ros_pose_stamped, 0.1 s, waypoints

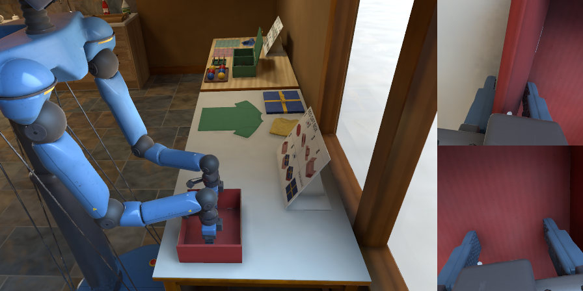R 467 -126 15, 1 0 -100, 0 -100 0, 80. L 463 72 29, 0 11 -99, 1 -99 -11, 36. Base. Camera 591 -883 974, -8 82 -56, 100 5 -6
right_pose: {position: {x: 0.4666, y: -0.1261, z: 0.0148}, orientation: {x: 1.000, y: 0.001, z: 0.005, w: 0.000}}
right_gripper: {position: 0.0803}
left_pose: {position: {x: 0.4628, y: 0.0718, z: 0.0286}, orientation: {x: -0.999, y: -0.004, z: -0.001, w: 0.053}}
left_gripper: {position: 0.0361}
base: {forward: 0.0000, left: 0.0000, turn_left: 0.000}

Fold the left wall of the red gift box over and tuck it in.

right_pose: {position: {x: 0.4643, y: -0.1256, z: 0.0042}, orientation: {x: 1.000, y: 0.001, z: 0.000, w: -0.001}}
right_gripper: {position: 0.0804}
left_pose: {position: {x: 0.4640, y: 0.0745, z: 0.0271}, orientation: {x: -0.999, y: -0.005, z: 0.001, w: 0.047}}
left_gripper: {position: 0.0296}
base: {forward: -0.0001, left: -0.0002, turn_left: 0.000}
